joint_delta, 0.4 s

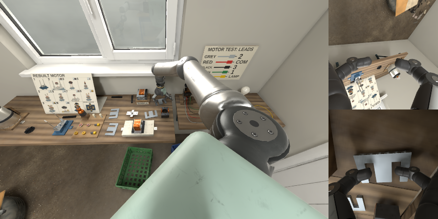R joints 88 41 -129 44 -57 27 -140, 616 -513 12, 1 2 -100, -45 -89 -3, 38, tips 0 -29 129, 23 102 129, 0 27 131, -23 102 130. L joints 98 83 -101 128 -70 -39 8, 514 447 197, 58 28 -77, 34 77 54, 38, tips 0 29 129, 23 -103 129, 0 -27 131, -23 -101 131. Torso joints 733. Base. Head -45 49. Camera 110 -55 677, 47 -47 -75, -71 -71 0

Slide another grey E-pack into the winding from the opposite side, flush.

R483491499482512506501494t500504499i500499500m500496499r500499500 L500498500499499500501501t500500500i500501500m500500500r500497497 B500500500
